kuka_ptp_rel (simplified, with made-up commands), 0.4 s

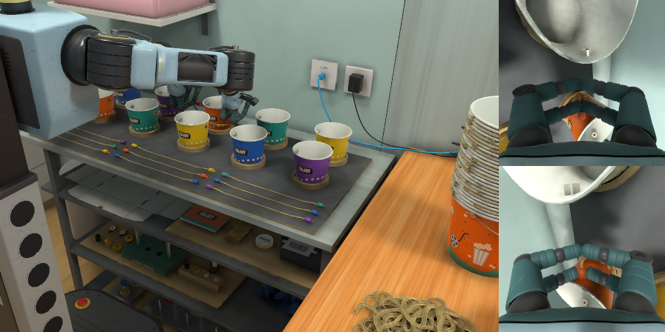R joints 77 33 -98 74 -119 48 57, 651 -163 71, 50 9 -86, -87 7 -50, 0, tips 19 -7 108, 19 7 108, -19 12 109, -19 -12 109. L joints 74 12 -93 69 -132 61 61, 630 16 83, 53 -5 -85, 84 -12 53, 0, tips 19 4 110, 19 -7 111, -19 -7 110, -19 7 110. Torso joints 647. Base. Camera -575 -930 707, 75 44 -50, 52 -86 1

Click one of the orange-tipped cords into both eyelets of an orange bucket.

R: SET_index({index_x 0.0, index_y 1.6, index_z 0.2})
R: SET_middle({middle_x 0.0, middle_y 1.9, middle_z 1.0})
R: SET_ring({ring_x 0.0, ring_y -1.9, ring_z 0.9})
L: PTP_REL {A1 -0.43, A2 -3.59, A3 0.92, A4 -8.26, A5 1.84, A6 -2.94, A7 -3.78}
